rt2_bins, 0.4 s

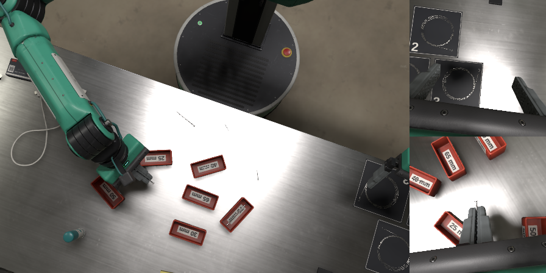R 647 -83 78, 19 50 -85, 94 -34 0, 1. L 490 474 152, 50 -4 -87, -7 -100 1, 110. Camera 640 61 968, -15 -5 -99, -34 94 1

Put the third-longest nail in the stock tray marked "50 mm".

0 157 65 126 129 129 108 255 128 128 128 128 128 128 0
